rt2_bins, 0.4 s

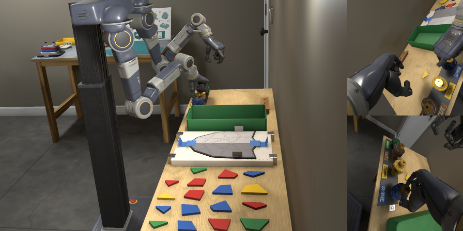R 336 125 92, 0 0 -100, 47 88 0, 10, tips 17 30 106, 18 64 108, 6 45 64, -10 43 57, -22 42 52. L 414 268 214, -5 -7 -100, -82 58 0, 24, tips 16 -20 106, 17 -74 107, 6 -43 74, -10 -40 66, -21 -39 60. Base. Camera 537 -1764 775, -16 91 -38, 99 14 -8

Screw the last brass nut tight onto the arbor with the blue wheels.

0 128 127 128 128 128 17 255 128 128 128 128 128 128 128 128 128 128 128 128 128 128 128 128 128 128 128 128 128 190 128 128 128 128 128 128 128 128 128 128 128 128 128 128 128 128 128 128
